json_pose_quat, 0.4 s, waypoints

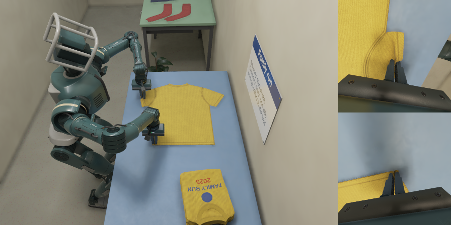R 399 -166 795, 0 -1 -100, -100 1 0, 5. L 314 182 794, 0 0 -100, -100 1 0, 5. Base. Camera 511 -1020 1906, -2 69 -72, 100 1 -3
{"right": {"position": [0.399, -0.166, 0.795], "rotation": [0.003, 0.704, -0.710, 0.002], "gripper": 0.005}, "left": {"position": [0.314, 0.182, 0.794], "rotation": [0.002, 0.704, -0.710, 0.000], "gripper": 0.005}, "base": [0.000, 0.000, 0.000]}

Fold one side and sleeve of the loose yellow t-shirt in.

{"right": {"position": [0.400, -0.166, 0.798], "rotation": [0.005, 0.704, -0.710, -0.004], "gripper": 0.006}, "left": {"position": [0.316, 0.182, 0.810], "rotation": [0.001, 0.705, -0.710, 0.000], "gripper": 0.007}}
